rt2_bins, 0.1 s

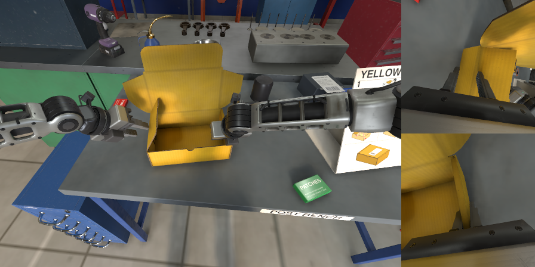R 519 -80 24, 49 5 -87, 11 -99 0, 9. L 491 190 88, 49 -44 -75, 9 -83 55, 40. Base. Head 0 49. Camera 114 0 499, 66 0 -75, 0 -100 0

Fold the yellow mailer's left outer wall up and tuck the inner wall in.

0 128 128 128 128 128 128 239 128 121 125 137 128 129 162 128 128 128 128 128
